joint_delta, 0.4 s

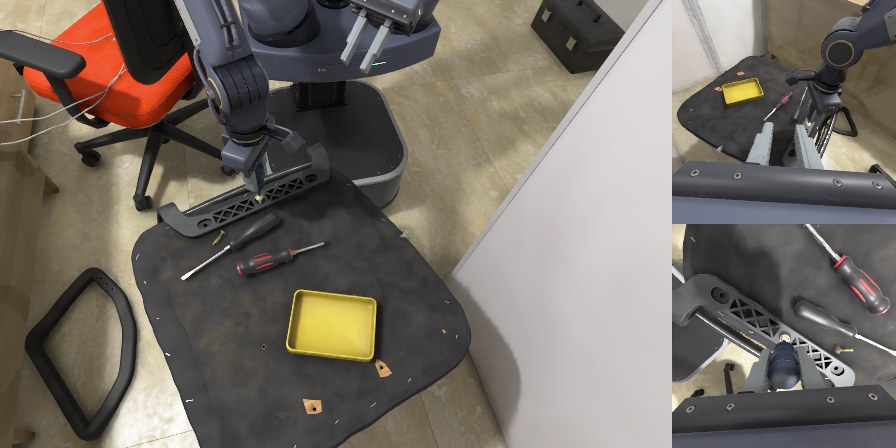R joints 15 35 8 105 -37 43 -36, 449 -272 637, 0 0 -100, 82 -57 0, 30. L joints -23 19 19 129 49 -14 113, 399 -77 837, 56 -59 -57, -73 -69 0, 26. Torso joints 297. Camera 943 -277 1275, -48 17 -86, 25 97 6

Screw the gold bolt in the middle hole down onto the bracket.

R583509609505420533037470
